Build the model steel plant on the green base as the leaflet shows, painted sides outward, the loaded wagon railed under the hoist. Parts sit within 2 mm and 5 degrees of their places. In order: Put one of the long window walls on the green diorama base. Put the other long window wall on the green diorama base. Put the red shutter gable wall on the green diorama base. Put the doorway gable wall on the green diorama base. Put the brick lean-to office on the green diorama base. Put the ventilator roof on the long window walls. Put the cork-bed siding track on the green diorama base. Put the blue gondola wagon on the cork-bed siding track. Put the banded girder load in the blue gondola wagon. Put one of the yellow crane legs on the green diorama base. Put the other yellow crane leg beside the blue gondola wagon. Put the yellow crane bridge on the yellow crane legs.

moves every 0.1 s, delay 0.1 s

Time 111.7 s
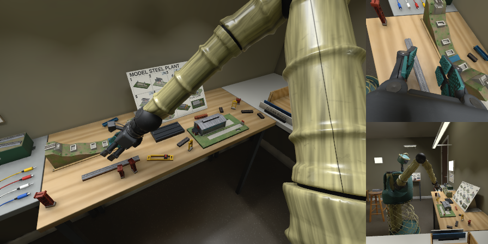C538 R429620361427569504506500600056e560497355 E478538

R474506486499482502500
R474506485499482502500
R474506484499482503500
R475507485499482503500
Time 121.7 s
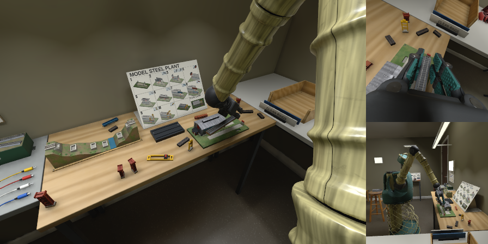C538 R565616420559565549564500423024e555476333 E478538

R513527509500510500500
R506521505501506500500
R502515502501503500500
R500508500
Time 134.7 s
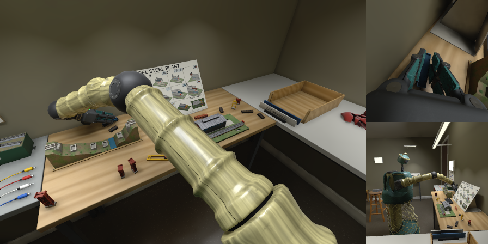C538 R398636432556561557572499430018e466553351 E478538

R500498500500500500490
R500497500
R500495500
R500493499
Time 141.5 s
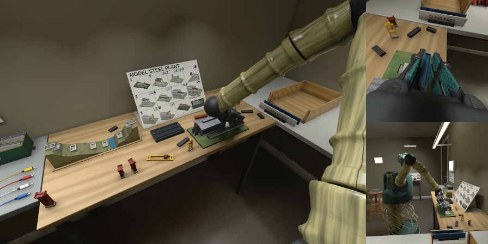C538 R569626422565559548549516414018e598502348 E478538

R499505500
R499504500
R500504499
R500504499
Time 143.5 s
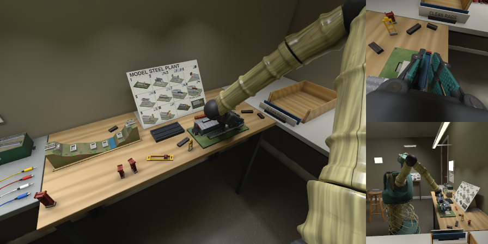C538 R569630422565559548549516414018e597504350 E478538

R500499498
R500499498
hold
R500500499
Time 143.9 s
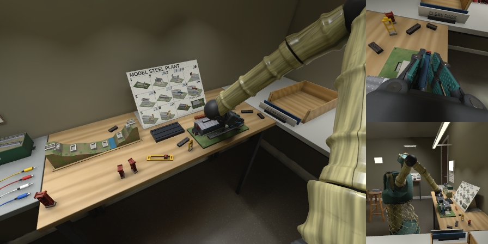C538 R569630422565559548549516414018e597504350 E478538

hold
hold
R499499501
hold
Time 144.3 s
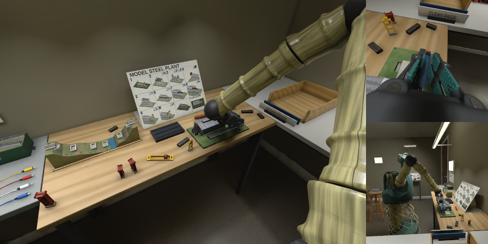C538 R569630421565559548549516414018e597504350 E478538

hold
R499498500
hold
R500498499
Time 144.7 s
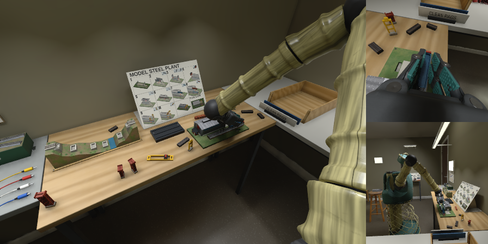C538 R569629422565559548549516414018e597504350 E478538

hold
hold
R500500499
hold
R500500499
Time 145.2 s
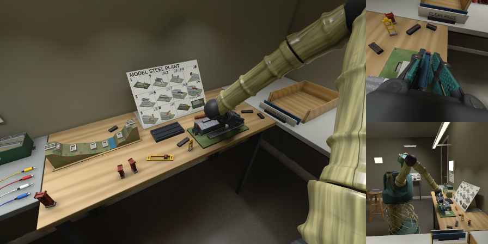C538 R569629422565559548549516414018e597504350 E478538

R500501499
hold
hold
R500500500
R500501500
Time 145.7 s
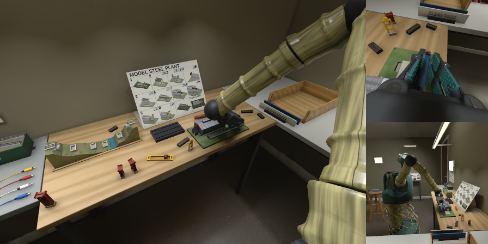C538 R569630421565559548549516414018e597504350 E478538

hold
hold
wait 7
R499499500
hold
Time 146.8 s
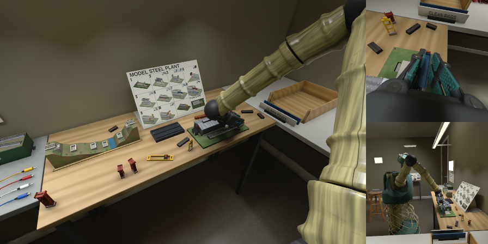C538 R569630422565559548549516414018e597504350 E478538

hold
R499498500
hold
R500498499
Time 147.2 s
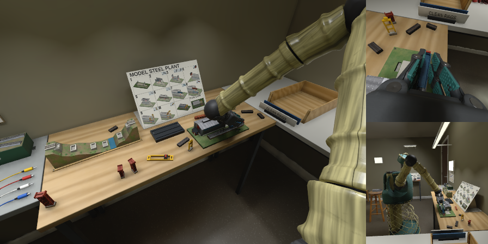C538 R569629422565559548549516414018e597504350 E478538

hold
R500499499
R500499499
R500500499
hold
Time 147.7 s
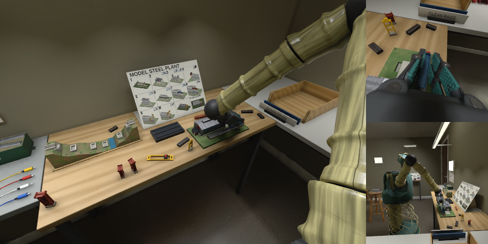C538 R569629421565559548549516414018e597504349 E478538

hold
R500501500
hold
hold
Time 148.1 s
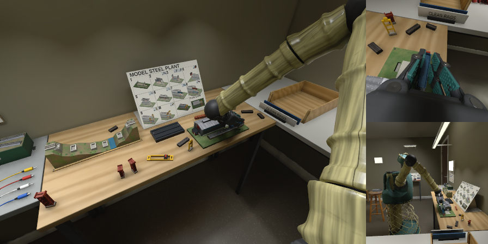C538 R569629421565559548549516414018e597504350 E478538

hold
hold
hold
hold
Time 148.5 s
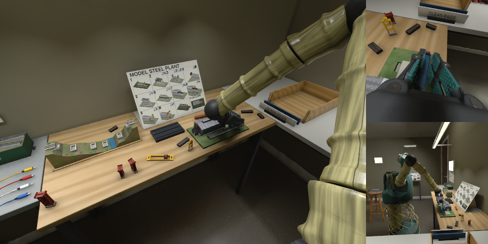C538 R569629421565559548549516414018e598504350 E478538

hold
hold
hold
R500500499
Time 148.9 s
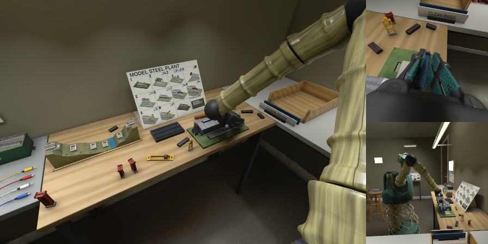C538 R569629421565559548549516414018e598504350 E478538

hold
R500500499
R500500499
hold
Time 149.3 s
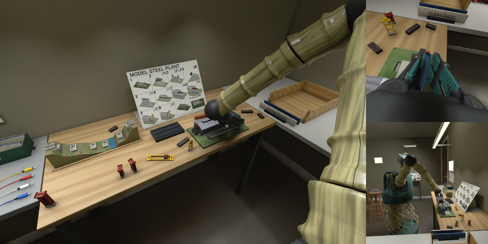C538 R569629421565559548549516414018e598504350 E478538

R500500499499500499500
R500500500497500498500
R499500501495500497500
R499500501494500496500
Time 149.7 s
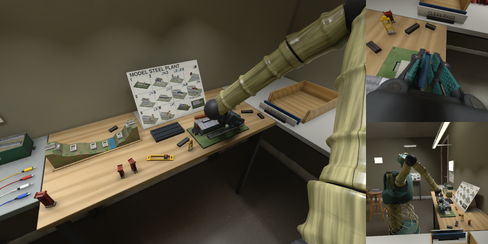C538 R569629421566560546549512414018e597504350 E478538

R499500501494500496500
R499500502494500497500
R499500502495500497500
R499500500497500498500
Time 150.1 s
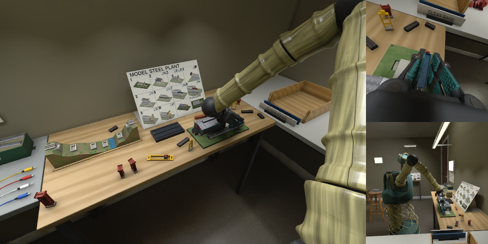C538 R569629422569560540549502413018e593504351 E478538

hold
hold
hold
R500500500500500499516
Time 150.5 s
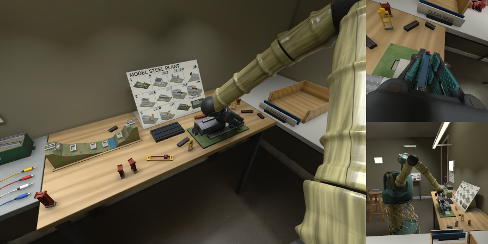C538 R568629422569560539549500413018e592504352 E478538

hold
hold
hold
R499498499
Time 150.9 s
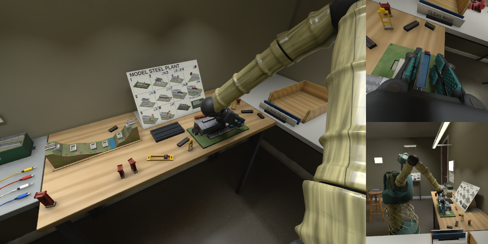C538 R569630422570560539549500413034e591504352 E478538

R499494499
R500490500
R500485500
R500483500
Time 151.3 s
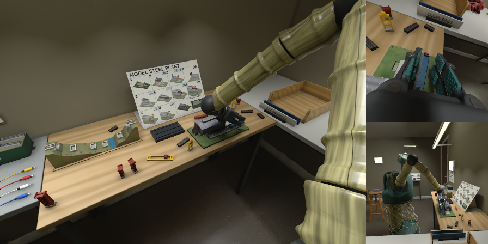C538 R569627422570560539549500413034e592502351 E478538

R499485500
R499490500
R499494500
R500497499
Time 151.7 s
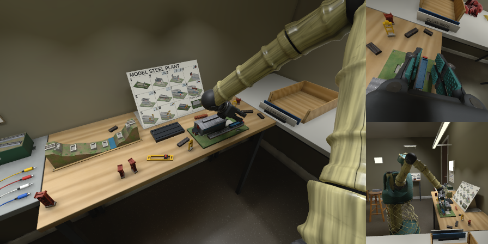C538 R569621422570560539549500413034e593499348 E478538

R500498499
hold
hold
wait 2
R496492502500500500522
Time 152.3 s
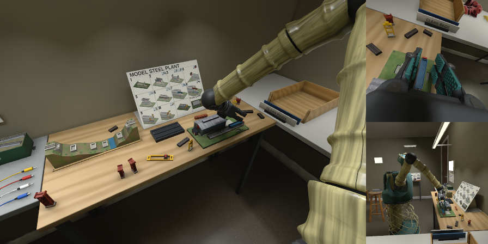C538 R569620422570560539549500413034e594499347 E478538

R491484505
R480481511500502499500
R470483517501503498500
R461489523501504498500
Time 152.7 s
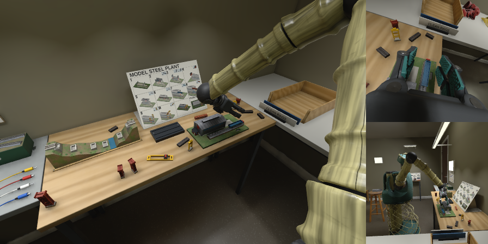C538 R562614426571559538547500412056e590497347 E478538

R457494526501504498500
R455500526501504498500
R455505526501504499500
R456511525501503499500
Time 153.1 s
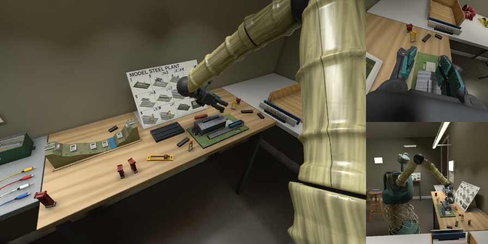C538 R543613437575557534541499409056e571500356 E478538

R459517523501503498500
R468521518501503498500
R478522513
R489519507
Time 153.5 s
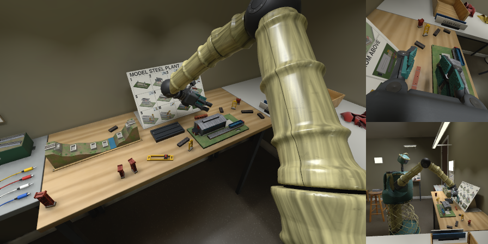C538 R527621446578555530536499407056e552510365 E478538

R496514502
R499508500
R499503500500500500500
R500501500
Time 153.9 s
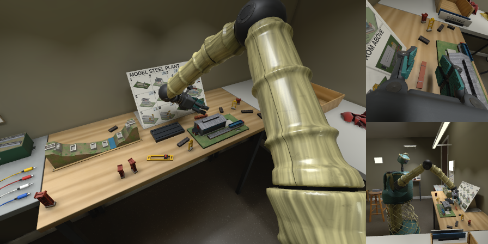C538 R525626447578555530536499407056e547515368 E478538

hold
hold
hold
R500500499500500500476
R500502499
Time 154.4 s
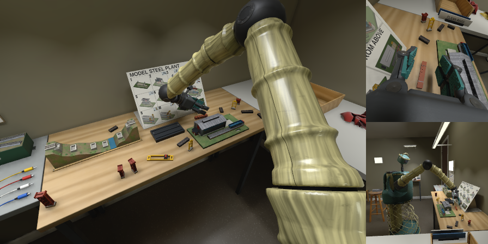C538 R525627447578555530536499407056e547516368 E478538

R500504499500499500500
R500506500
R500506500
R499505500500499500500
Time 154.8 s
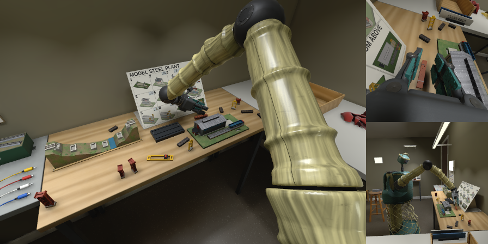C538 R525629447578555531537499407032e547516369 E478538

R499505499
R500505499
R500505500
R500505500
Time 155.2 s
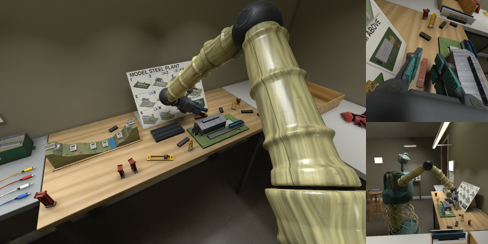C538 R525631447578555531538499407032e546518370 E478538

R500505500
R500504500
R500504499
R500505499
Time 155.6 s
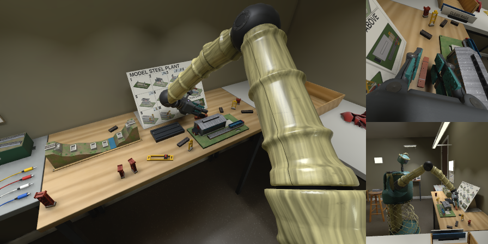C538 R525634447578555531538499407032e546519370 E478538

hold
R499501500
hold
hold
hold
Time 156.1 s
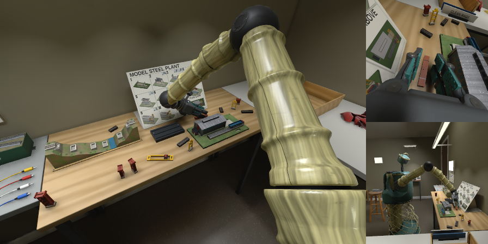C538 R525635447578555531538499407032e545520371 E478538

R500499500501500500477
hold
hold
hold
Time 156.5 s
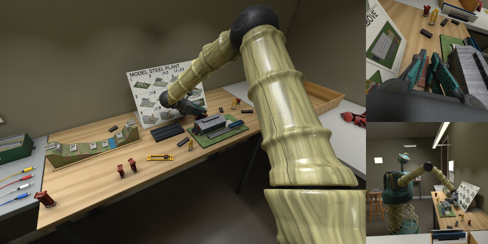C538 R525635447578554532538500407014e545520371 E478538

R500498499
R500490499500500500494
R500480499
R502469498
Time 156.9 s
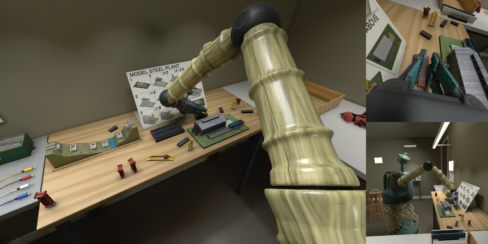C538 R525632447578554532538500407013e546519370 E478538

R507463496500499500500
R519465489500498500500
R532470481500498500500
R539478477499497500500
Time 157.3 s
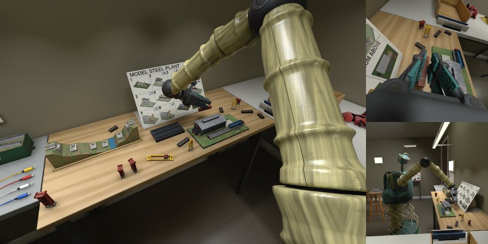C538 R531617444577555534540500408013e553508364 E478538

R542485475499497500500
R543492474500497499500
R543497474500497499500
R543502474500497500500
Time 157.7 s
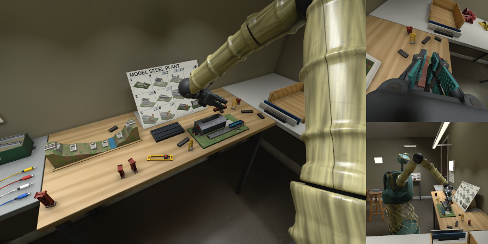C538 R550611433575554538545500411013e571498354 E478538

R541507475500497500500
R533513480
R522516487499499499500
R510517494
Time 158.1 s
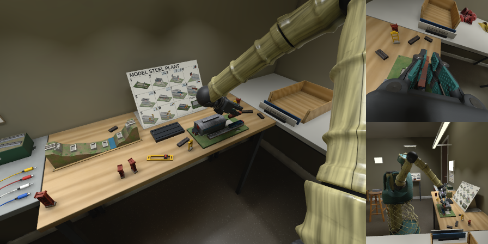C538 R566615423573555541549500413013e587495347 E478538

R503515498500500500500
R500509499
R499504499
hold
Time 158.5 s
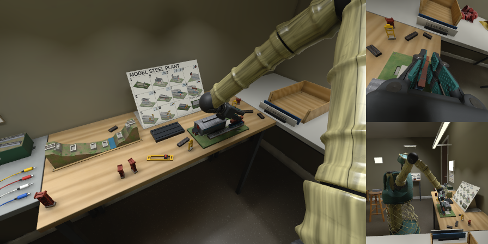C538 R568621422573554541549500413013e588498349 E478538

R499500500
hold
R500500500
hold
hold
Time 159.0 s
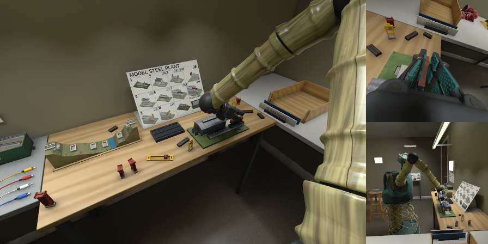C538 R568621422573554541549500413013e588498349 E478538

hold
R500502499
R500504499
R500505500
R500505500
R499504499
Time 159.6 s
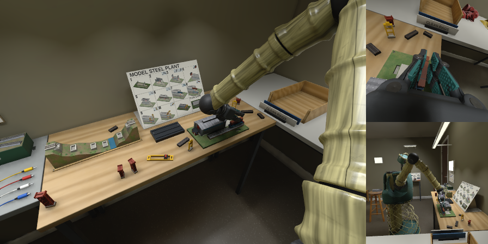C538 R568623422573554541549500413013e588499350 E478538

R499503499
R500502500
R500502500
R500503500
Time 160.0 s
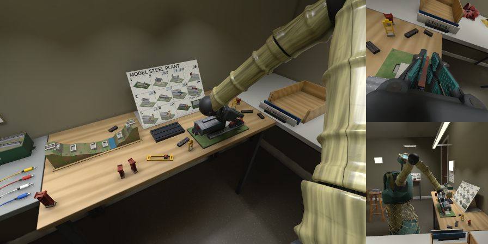C538 R568625422573554541549500413013e587500351 E478538

R499504500
R499503500
hold
R500500499
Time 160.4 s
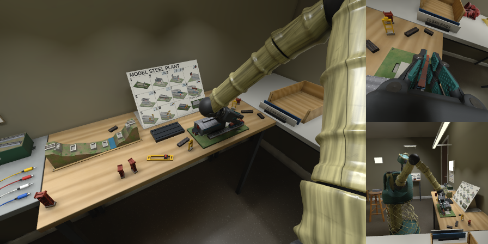C538 R568626422573554541549500413013e587501352 E478538

hold
hold
hold
hold
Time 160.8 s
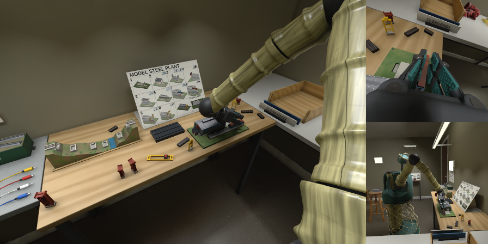C538 R568626422573554541549500413013e587501352 E478538

R500500500500500500540
R500500500500500500540
R500500500500500500540
R499500500500500500530
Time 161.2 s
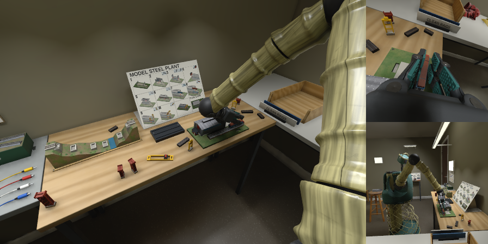C538 R568626422573554541549500413025e587501352 E478538

hold
hold
R500499499
R500494500
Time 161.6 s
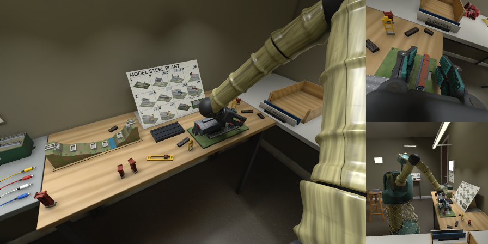C538 R568626422573554541549500413055e587501352 E478538

R500486503500499500500
R502480512499496502500
R505478524498492503500
R508480536497488504500
